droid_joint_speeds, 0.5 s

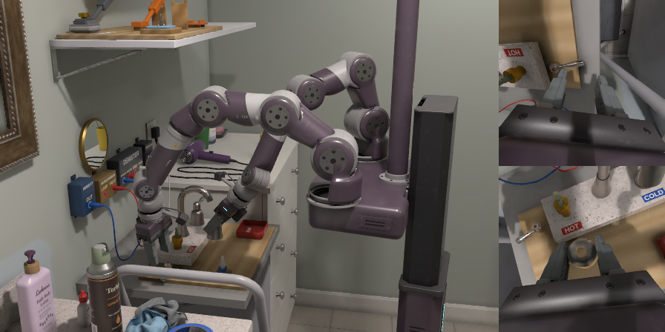R joints -41 15 82 57 -101 27 -42, 462 25 122, 64 -4 -77, -5 -100 1, 44. L joints 11 53 21 72 24 36 -37, 532 222 109, 5 -24 -97, 12 96 -23, 46. Torso joints 823. Base. Camera -241 1446 782, 36 -89 -29, -93 -38 -1

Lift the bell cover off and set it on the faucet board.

[-0.02, 0.49, 0.05, -0.38, -0.30, 0.05, 0.36, 0.64, -0.07, -0.05, 0.05, -0.01, -0.26, -0.05, -1.65, 0.52, -0.002, 0.000, 0.000, 0.000]
